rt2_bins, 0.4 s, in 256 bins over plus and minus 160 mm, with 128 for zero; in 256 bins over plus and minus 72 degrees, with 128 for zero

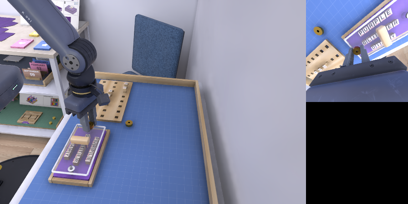R 482 -43 63, 0 0 -100, -33 -94 0, 22. Base. Camera 689 -509 518, -4 80 -60, 100 8 5

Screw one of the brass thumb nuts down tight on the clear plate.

0 128 128 128 128 128 53 255 128 128 128
